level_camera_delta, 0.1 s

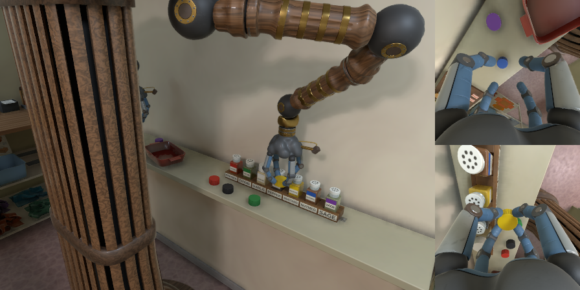R 249 548 986, 0 100 0, -97 0 -23, 40, tips 0 -27 178, 28 0 177, 1 32 178, -32 0 178. L -443 495 1569, 0 100 0, 77 0 -64, 75, tips 0 47 179, 47 0 179, 0 -47 179, -47 0 179. Base. Camera 1531, 0 39 92, 100 -1 0

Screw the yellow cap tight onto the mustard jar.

R528472517500468501486t500514494i482500491m500480491r519500491 L500500500t500500500i500500500m500500500r500500500 B500500500
